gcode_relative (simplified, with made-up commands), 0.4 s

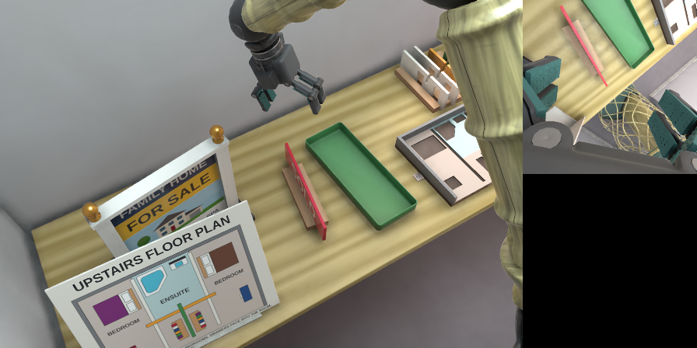R 630 -527 358, -32 -8 -94, -95 -2 32, 112. Base. Camera 310 143 1144, 31 -49 -81, -89 -46 -6

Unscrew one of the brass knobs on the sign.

G91 G1 X38.6 Y22.9 Z-3.8 A-4.5 B-4.7 C-13.3 S112.0
